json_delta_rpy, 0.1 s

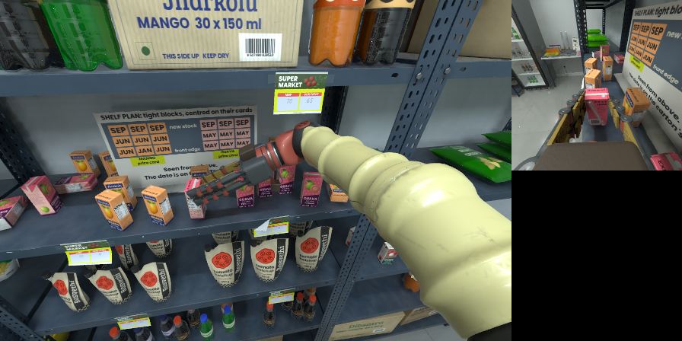R 487 237 93, 9 90 -43, 100 -10 2, 45. Base. Head -10 32. Camera 63 176 400, 83 -15 -53, -17 -98 0

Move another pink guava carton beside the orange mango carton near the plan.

{"arm": {"position": {"x": 0.2, "y": -0.8, "z": -0.9}, "rotation": {"roll": -0.3, "pitch": 0.3, "yaw": 0.8}, "grip": 0.27}}
